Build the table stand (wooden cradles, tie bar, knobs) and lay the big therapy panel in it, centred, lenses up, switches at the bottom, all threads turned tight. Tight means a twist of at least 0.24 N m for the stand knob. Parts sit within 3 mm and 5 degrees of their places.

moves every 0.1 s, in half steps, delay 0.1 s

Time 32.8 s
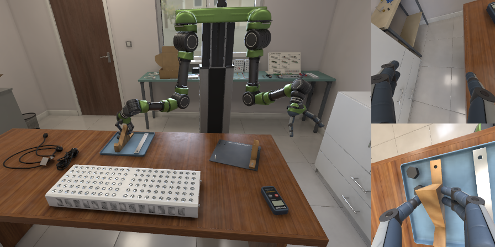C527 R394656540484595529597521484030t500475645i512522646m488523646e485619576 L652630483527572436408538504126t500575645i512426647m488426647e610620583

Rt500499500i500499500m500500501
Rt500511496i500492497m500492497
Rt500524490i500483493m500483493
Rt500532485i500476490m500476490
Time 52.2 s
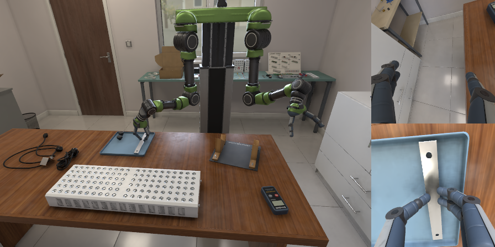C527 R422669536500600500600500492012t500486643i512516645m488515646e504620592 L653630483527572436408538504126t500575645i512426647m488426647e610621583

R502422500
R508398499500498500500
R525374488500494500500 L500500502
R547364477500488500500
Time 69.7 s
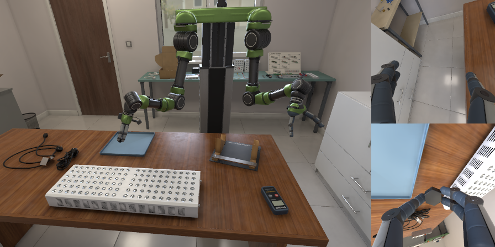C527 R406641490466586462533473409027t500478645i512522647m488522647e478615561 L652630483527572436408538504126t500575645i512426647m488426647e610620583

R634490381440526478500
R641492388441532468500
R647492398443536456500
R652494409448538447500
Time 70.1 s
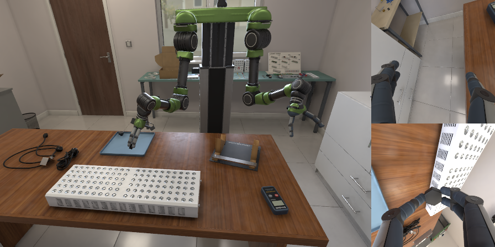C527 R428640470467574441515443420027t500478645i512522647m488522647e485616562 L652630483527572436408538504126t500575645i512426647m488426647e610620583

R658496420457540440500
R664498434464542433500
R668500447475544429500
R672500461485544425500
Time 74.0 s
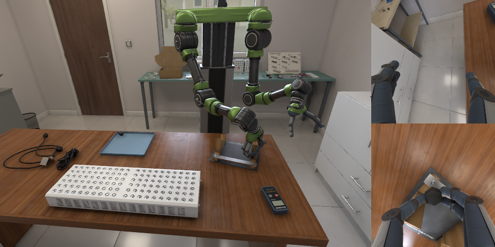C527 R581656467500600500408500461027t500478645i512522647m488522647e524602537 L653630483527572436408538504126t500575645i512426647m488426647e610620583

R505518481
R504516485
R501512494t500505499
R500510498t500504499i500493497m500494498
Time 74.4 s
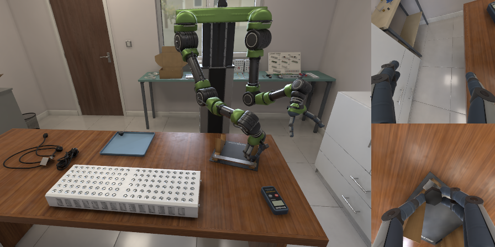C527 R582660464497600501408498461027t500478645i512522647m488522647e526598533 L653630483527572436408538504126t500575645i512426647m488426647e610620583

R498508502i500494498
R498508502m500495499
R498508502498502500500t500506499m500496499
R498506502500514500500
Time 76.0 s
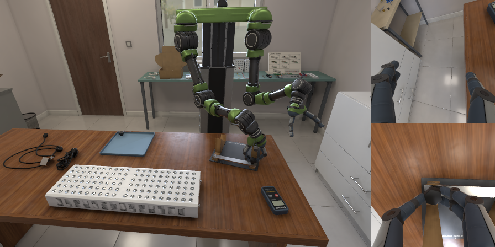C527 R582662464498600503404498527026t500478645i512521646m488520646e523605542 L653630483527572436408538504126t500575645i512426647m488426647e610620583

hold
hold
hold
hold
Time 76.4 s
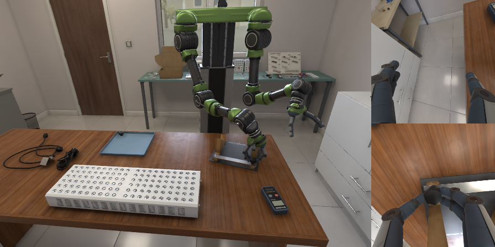C527 R582662464499600503407498537026t500478645i512521646m488520646e523606544 L653630483527572436408538504126t500575645i512426647m488426647e610620583

Rt500506498i500495498m500497499
R496500501500500500500t500502500i500498500m500499500
Rt500499500i500501500m500501500
Rt500498500i500502500m500502500
Rt500497500i500503500m500504500
Rt500496500i500505500m500505500
Rt500494500i500506500m500507500
hold
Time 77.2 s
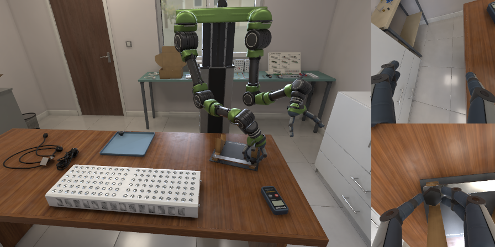C527 R582662464499600503407498537033t500474646i512524646m488524646e523606544 L653630483527572436408538504126t500575645i512426647m488426647e610620583

Rt500498500
hold
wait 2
R498494502
R498472502
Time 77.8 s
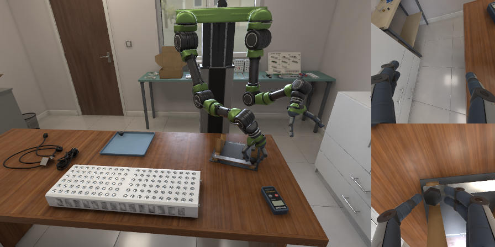C527 R582662464499600503407498537042t500470646i512529646m488529646e523606544 L653630483527572436408538504126t500575645i512426647m488426647e610620583

R496446503
R478414501500494500500
R453398499500488500500
R415406496500474500500
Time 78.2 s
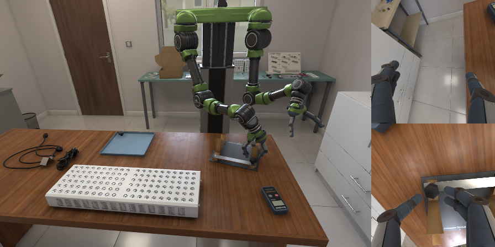C527 R581653464499600503407498536042t500470646i512529646m488529646e523606544 L653630483527572436408538504126t500575645i512426647m488426647e610620583

R380428493500462500500
R353456491500446500500
R339478489500434500500
R332490484498428498500
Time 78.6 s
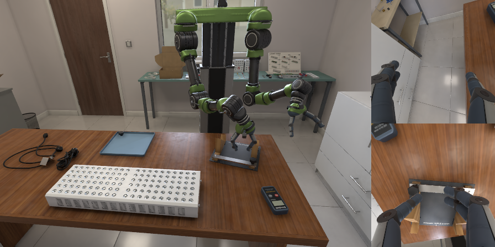C527 R563642463498600502401498515042t500470646i512529646m488529646e517607542 L653630483527572436408538504126t500575645i512426647m488426647e610620583

R330496472492428497500
R338496445479438497500
R351496419467450497500
R357496404460458500500
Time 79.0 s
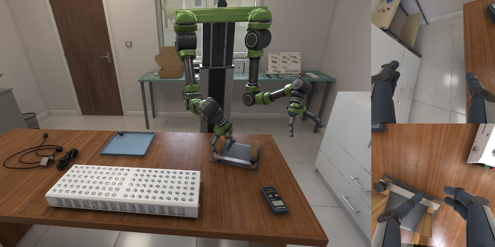C527 R537641456500600495402499478042t500470646i512529646m488529646e507607539 L653630483527572436408538504126t500575645i512426647m488426647e610620583

R356494400454462507500
R351496407452460515500
R344496418451458525500
R340496430454454533500
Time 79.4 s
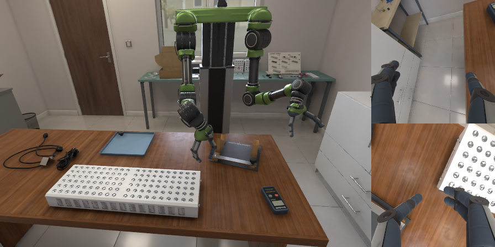C527 R514641440501596471410488459042t500470646i512529646m488529646e499604534 L653630483527572436408538504126t500575645i512426647m488426647e610620583

R338496445458450543500
R341494461463446550500
R345494474468444555500
R353494491476442558500
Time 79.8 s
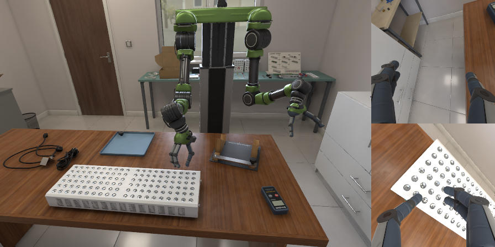C527 R485640429490584447433455441042t500470646i512529646m488529646e490603533 L653630483527572436408538504126t500575645i512426647m488426647e610620583

R361492504485440561500
R369492519493440562500
R375492530501440563500
R379496544511440561500
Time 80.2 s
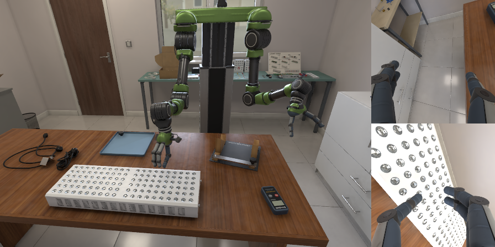C527 R466639430484576437468436430042t500470646i512529646m488529646e487604534 L653630483527572436408538504126t500575645i512426647m488426647e610620583

R383496556519440560500
R385496571527440557500
R389496587534442554500
R392496605541444549500
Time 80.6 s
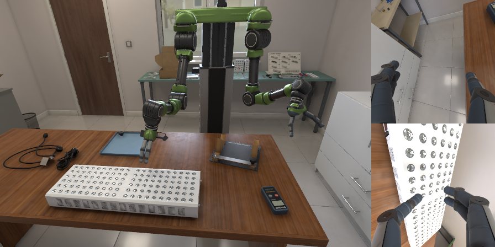C527 R446639438481577439514440421042t500470646i512529646m488529646e484606538 L653630483527572436408538504126t500575645i512426647m488426647e610620583

R394496619549448545500
R400498634554452537500
R408498647555456530500
R418500658556460520500
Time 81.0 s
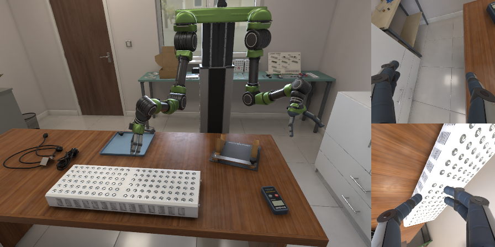C527 R429639457478586453548468418042t500470646i512529646m488529646e481609545 L652630483527572436408538504126t500575645i512426647m488426647e610620583

R429502662552464513500
R442502668551468503500
R453506673548470495500
R465506675542472486500
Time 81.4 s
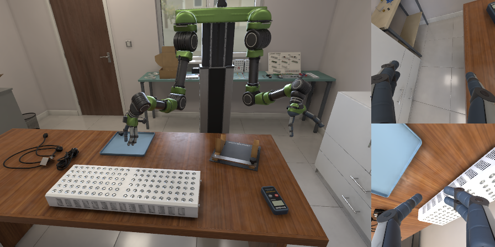C527 R418639483479594475566495425042t500470646i512529646m488529646e480613554 L652630483527572436408538504126t500575645i512426647m488426647e610620583

R473510676538472480500
R475510675533470475500
R471510672526464474500
R445506662519450481500
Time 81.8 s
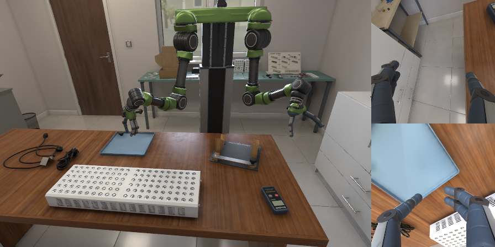C527 R412641514494600494579501438042t500470646i512529646m488529646e481617568 L652630483527572436408538504126t500575645i512426647m488426647e610620583

R419504651511436490500
R400502642506426497500
R394502635502426502500
R395508627501432504500
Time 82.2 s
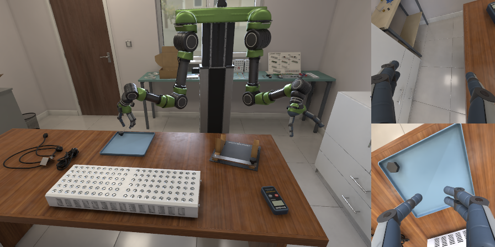C527 R398642537501600498595498470042t500470646i512529646m488529646e481619576 L652630483527572436408538504126t500575645i512426647m488426647e610620583

R400518618501442504500
R414544602501458504500
R431566583499472504500
R457578555500484502500
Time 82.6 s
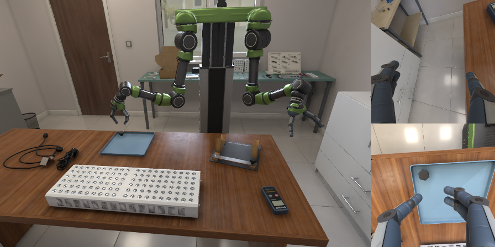C527 R385646552501600498600499495042t500470646i512529646m488529646e479618580 L652630483527572436408538504126t500575645i512426647m488426647e610620583

R478574529500490502500
R494552511
hold
hold
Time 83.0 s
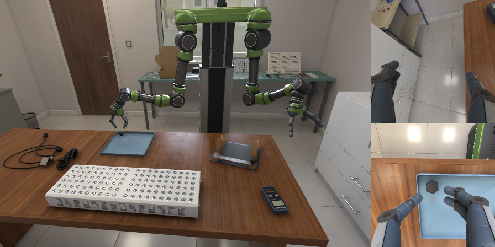C527 R380657557500600498600500501042t500470646i512529646m488529646e479619582 L652630483527572436408538504126t500575645i512426647m488426647e610620583

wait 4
R502498502
R504498501
hold
hold
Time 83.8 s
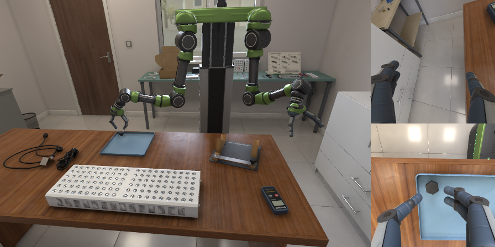C527 R381658557500600498600500501042t500470646i512529646m488529646e480619582 L652630483527572436408538504126t500575645i512426647m488426647e610620583

hold
L500498502
R500490502e500492500 L500490502e500492500
R500474502e500476500 L500476502e500476500
R500454502e500458500 L502456502e502460498
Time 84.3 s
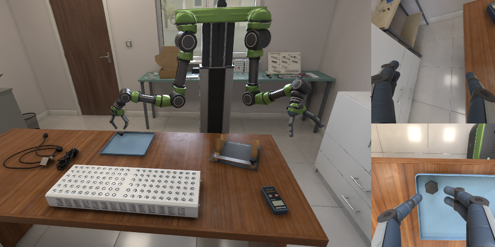C527 R381657557500600498600500501042t500470646i512529646m488529646e480618582 L652630483527572436408538504126t500575645i512426647m488426647e611619583

R500438502e498448500 L502438502e501448496
R502432502e498444500 L503432504e503444495
R502434502e498444500 L500434502e503444495
R502440502e500444500 L500442502e502444498
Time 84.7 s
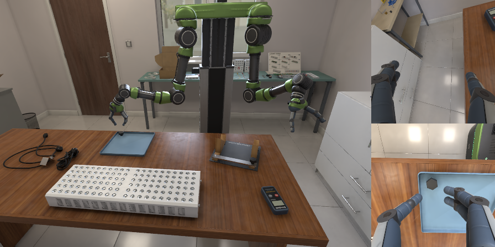C527 R381648557500600498600500501042t500470646i512529646m488529646e480609582 L652620483527572436408538504126t500575645i512426647m488426647e611611582

R500442502e500444500 L500444502e500444500
R500444502e500444500 L502444502e500444500
R500448502e500444500 L502448502e498444502
R500458502e502446502 L502458502e497446505
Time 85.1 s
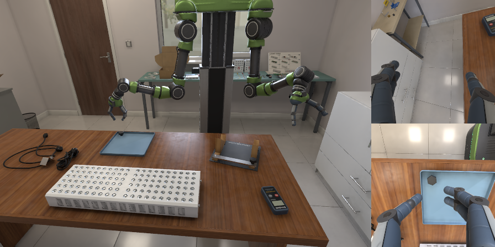C527 R381640557500600498600500501042t500470646i512529646m488529646e479603582 L652613483527572436408538504126t500575645i512426647m488426647e611604582

hold
hold
hold
hold
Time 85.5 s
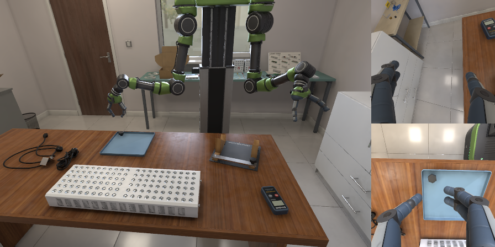C527 R381635557500600498600500501042t500470646i512529646m488529646e480596582 L652608483527572436408538504126t500575645i512426647m488426647e611598583

R500518502
R500540502
R499570504502498500500
R496588503
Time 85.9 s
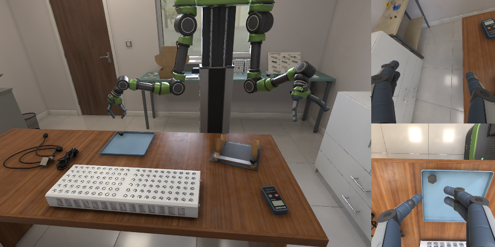C527 R381638557500600498600500501042t500470646i512529646m488529646e480596582 L652607483527572436408538504126t500575645i512426647m488426647e611598583

R496592503502496500500
R498580502
R500552502502498502500
hold
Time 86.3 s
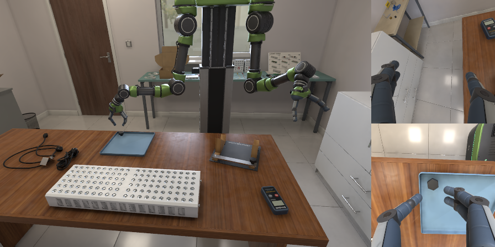C527 R380652557501600499600499503042t500470646i512529646m488529646e480596582 L652607483527572436408538504126t500575645i512426647m488426647e611598583

hold
hold
hold
hold
hold
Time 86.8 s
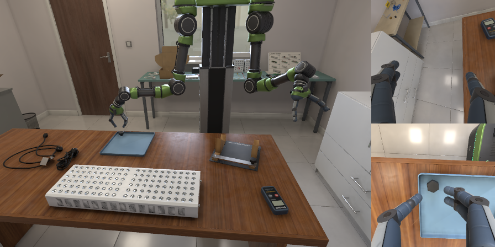C527 R380654557500600500600500503042t500470646i512529646m488529646e481596582 L652607483527572436408538504126t500575645i512426647m488426647e611598583

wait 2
R501516504
R499534504500498500500
R499548504
R498552502
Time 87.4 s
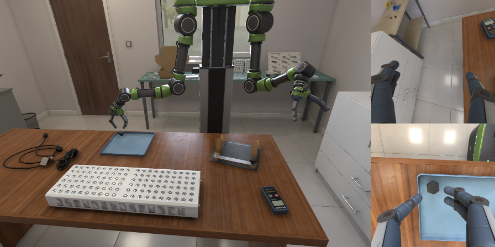C527 R380657558500600500600500504042t500470646i512529646m488529646e480596582 L652607483527572436408538504126t500575645i512426647m488426647e611598583

R500546502498498500500
R500540502
R500534502
R500530502
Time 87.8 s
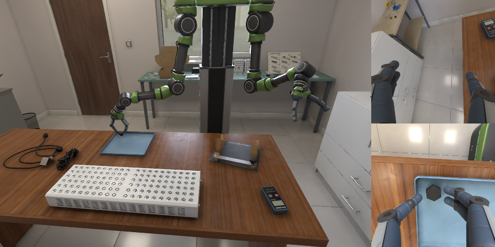C527 R380665558500600500600500505042t500470646i512529646m488529646e479596582 L652607483527572436408538504126t500575645i512426647m488426647e611598583

R500520502500500500500
hold
hold
hold
